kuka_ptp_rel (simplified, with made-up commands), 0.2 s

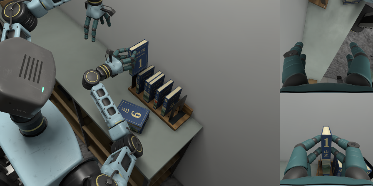R joints 47 -16 -68 87 134 82 -30, 540 153 1101, 100 2 2, 2 -99 11, 18, tips 19 -17 131, 19 17 131, -19 17 131, -19 -18 130. L joints 124 53 -103 79 -73 108 -134, 502 339 1144, 1 -1 -100, -94 -35 0, 112, tips 19 66 131, 19 -66 131, -19 -66 131, -19 66 131. Torso joints 675. Base. Camera 34 -370 1748, 47 41 -78, 72 -69 7

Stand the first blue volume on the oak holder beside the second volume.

R: PTP_REL {A1 2.11, A2 0.34, A3 -1.00, A4 -0.52, A5 2.21, A6 1.42, A7 2.87}
R: GRIP(3.1)
L: PTP_REL {A1 -0.55, A2 1.30, A3 -0.39, A4 1.37, A5 -0.51, A6 -0.94, A7 -0.09}
L: GRIP(111.5)
